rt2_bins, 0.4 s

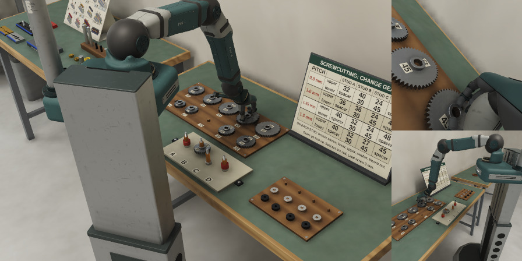R 614 -150 10, 1 0 -100, 96 -29 1, 12, tips 17 27 107, 18 64 108, 6 44 68. Base. Camera -1077 -696 1173, 75 35 -56, 36 -93 -9

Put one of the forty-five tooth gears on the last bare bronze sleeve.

0 128 128 131 128 129 128 255 129 129 127 128 127 127 128 128 126 128 128 128
